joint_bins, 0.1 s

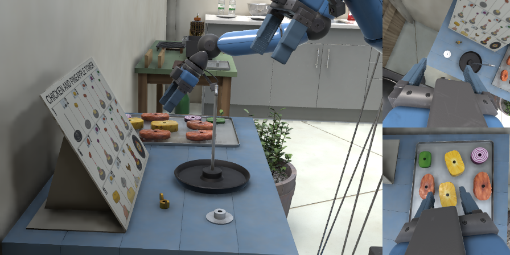R joints 10 13 69 11 -48 -20, 633 -280 88, 58 4 -81, 8 -100 1, 64. L joints 17 8 128 6 -109 -8, 505 325 348, 46 5 -89, 10 -100 0, 94. Torso joints 830. Base. Camera 778 1197 474, -14 -94 -30, -99 14 3

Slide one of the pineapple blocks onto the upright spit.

128 129 127 128 128 128 174 128 129 127 128 128 128 255 124 128 128 128
